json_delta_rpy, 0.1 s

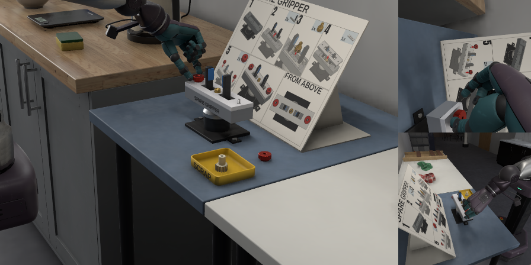R 627 253 110, 30 -45 -84, 83 56 -1, 22, tips 15 20 125, 15 71 126, 6 43 74, -10 40 66, -22 39 59. Base. Camera -121 -1021 577, 47 79 -39, 86 -51 1

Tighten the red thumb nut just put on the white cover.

{"arm": {"position": {"x": 1.7, "y": -7.4, "z": 0.9}, "grip": 0.18}}
